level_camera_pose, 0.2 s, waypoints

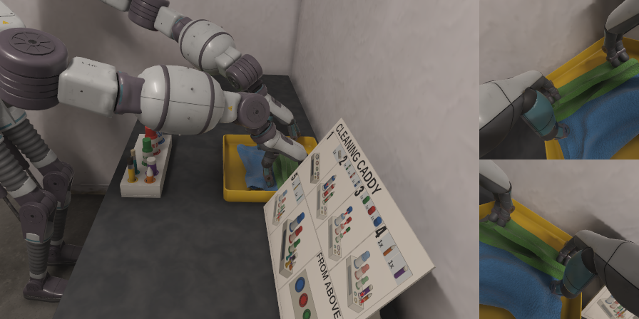R 153 584 808, 0 100 1, 100 0 2, 49, tips 22 23 153, 30 93 154, 6 93 154. L 143 582 1004, -3 100 -1, -100 -3 -3, 65, tips 21 -17 153, 29 -102 154, 6 -102 154. Base. Camera 611, 3 54 84, 100 -6 0
R538646452500600501600500502049t500500500i500500500m500500500 L536646501497600499400497497065t500500500i500500500m500500500 B500500500

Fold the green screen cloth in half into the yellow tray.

R540646452499600501600501502054t500498500i500501500m500503501 L537646501496600499400496497061t500497500i500501501m500502501
